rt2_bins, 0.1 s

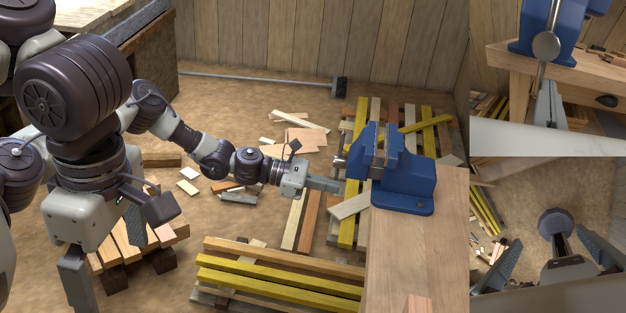R 377 28 1139, 0 0 -100, 0 -100 0, 104. L 610 603 865, 100 0 -8, 0 -100 0, 0. Camera 599 -269 1536, -23 79 -57, 96 28 0

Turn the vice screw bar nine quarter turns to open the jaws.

0 128 128 128 128 128 128 0 126 127 128 128 128 128 255
